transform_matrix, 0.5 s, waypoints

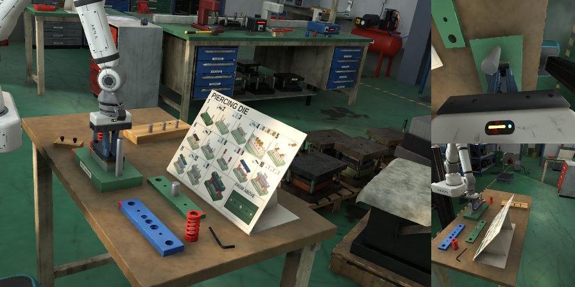R 398 -204 94, 0 -1 -100, -99 -11 0, 12. Base. Camera 40 -1427 652, 47 80 -37, 88 -46 11
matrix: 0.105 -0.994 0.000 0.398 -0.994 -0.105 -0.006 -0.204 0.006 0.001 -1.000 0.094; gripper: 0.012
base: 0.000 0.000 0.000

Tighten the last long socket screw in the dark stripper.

matrix: -0.887 -0.462 0.002 0.398 -0.462 0.887 -0.003 -0.204 0.000 -0.004 -1.000 0.094; gripper: 0.000
